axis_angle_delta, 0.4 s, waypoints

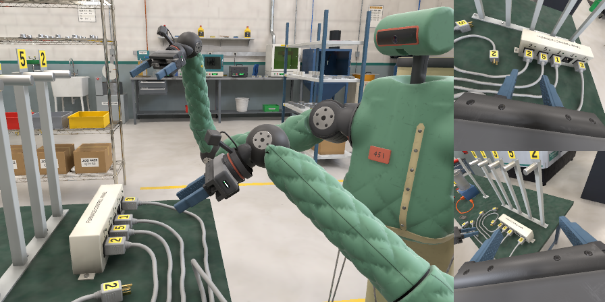R 567 -609 385, 89 12 -43, 14 -99 2, 110. L 747 -205 146, 59 -58 -56, -66 -75 6, 44. Camera 1159 347 433, -68 -69 -25, -72 70 1

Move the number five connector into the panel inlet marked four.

right position: 0.0 0.0 0.0; rotation: -0.36 -0.85 0.38 0.1
left position: 1.8 -10.3 -4.9; rotation: 0.80 0.05 0.59 6.4
